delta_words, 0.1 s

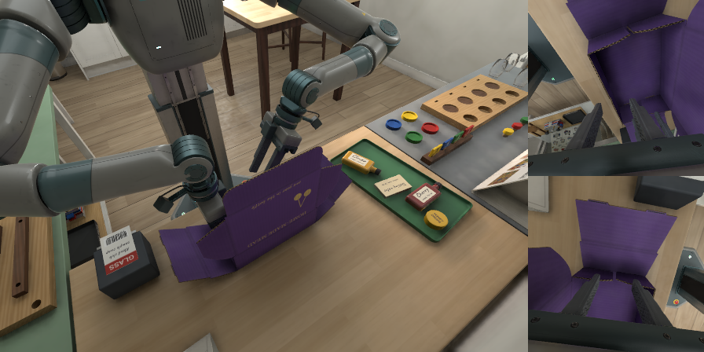R -149 589 342, 0 100 0, -54 0 84, 66. L -42 543 486, -44 86 -27, 40 -8 -91, 56. Base. Camera 674, -4 75 66, 100 5 0

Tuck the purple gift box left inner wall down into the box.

R down 10 near 2 tipaway 0 open 1 L right 64 up 13 away 19 tipnear 9 cw 23 tipright 8 B500500500
